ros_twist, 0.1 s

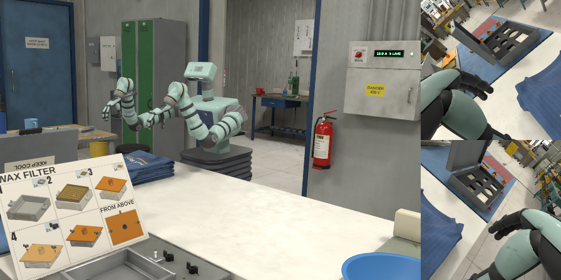R 626 -157 1075, 4 14 -99, 100 1 4, 72, tips 12 -3 105, 18 81 106, 3 81 106. L 622 174 1074, 5 -14 -99, -100 -1 -5, 70, tips 12 2 104, 18 -81 105, 3 -80 106. Base. Camera 1844 1622 1386, -73 -66 -19, -67 74 3

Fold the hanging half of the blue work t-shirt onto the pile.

right_twist: {linear: {x: -0.147, y: -0.043, z: 0.037}, angular: {x: -0.11, y: 0.21, z: 0.03}}
right_gripper: {position: 0.077}
right_thumb: {thumb_x: 0.001, thumb_y: -0.017, thumb_z: 0.000}
right_index: {index_x: 0.000, index_y: 0.011, index_z: 0.000}
right_middle: {middle_x: 0.005, middle_y: 0.010, middle_z: 0.000}
left_twist: {linear: {x: -0.150, y: 0.038, z: 0.037}, angular: {x: 0.11, y: 0.21, z: 0.01}}
left_gripper: {position: 0.077}
left_thumb: {thumb_x: 0.000, thumb_y: 0.011, thumb_z: 0.000}
left_index: {index_x: 0.000, index_y: -0.010, index_z: 0.000}
left_middle: {middle_x: 0.000, middle_y: -0.009, middle_z: 0.000}
cmd_vel: {linear: {x: 0.000, y: 0.000}, angular: {z: 0.00}}
